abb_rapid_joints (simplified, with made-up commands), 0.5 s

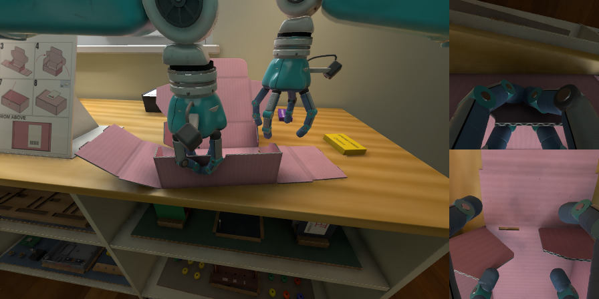R joints 71 32 -55 87 73 -100 -77, 496 -114 86, 0 0 -100, -78 63 0, 85, tips 0 -53 123, 46 0 123, 0 45 124, -44 0 123. L joints 78 28 -74 103 75 -88 48, 399 39 50, 5 0 -100, -75 66 -4, 0, tips 0 6 121, 8 0 122, 0 -7 123, -7 0 123. Torso joints 350. Base. Head 0 31. Camera 167 0 224, 86 0 -51, 0 -100 0
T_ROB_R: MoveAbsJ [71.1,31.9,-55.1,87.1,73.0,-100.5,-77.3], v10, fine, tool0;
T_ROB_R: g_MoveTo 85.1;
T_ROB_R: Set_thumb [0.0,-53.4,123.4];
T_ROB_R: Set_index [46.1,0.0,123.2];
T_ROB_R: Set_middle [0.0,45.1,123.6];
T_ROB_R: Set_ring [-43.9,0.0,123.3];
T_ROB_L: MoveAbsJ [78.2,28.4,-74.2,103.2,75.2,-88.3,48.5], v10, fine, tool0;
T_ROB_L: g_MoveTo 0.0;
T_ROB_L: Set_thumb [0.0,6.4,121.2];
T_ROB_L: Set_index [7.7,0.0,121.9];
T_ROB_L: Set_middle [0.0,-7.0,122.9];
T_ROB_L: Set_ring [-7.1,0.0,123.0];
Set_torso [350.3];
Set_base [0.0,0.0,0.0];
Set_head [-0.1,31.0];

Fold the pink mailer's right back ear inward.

T_ROB_R: MoveAbsJ [75.7,29.3,-55.5,79.4,74.4,-100.6,-90.7], v80, fine, tool0;
T_ROB_R: g_MoveTo 53.5;
T_ROB_R: Set_thumb [0.0,-33.0,123.4];
T_ROB_R: Set_index [31.9,0.0,123.3];
T_ROB_R: Set_middle [0.0,32.5,123.6];
T_ROB_R: Set_ring [-32.1,0.0,123.4];
T_ROB_L: MoveAbsJ [77.6,27.9,-75.0,102.5,74.4,-87.8,48.6], v10, fine, tool0;
T_ROB_L: g_MoveTo 0.2;
T_ROB_L: Set_thumb [0.0,-21.5,96.5];
T_ROB_L: Set_index [-30.3,0.0,81.0];
T_ROB_L: Set_middle [0.0,32.4,78.4];
T_ROB_L: Set_ring [33.3,0.0,78.4];
Set_head [0.0,31.0];
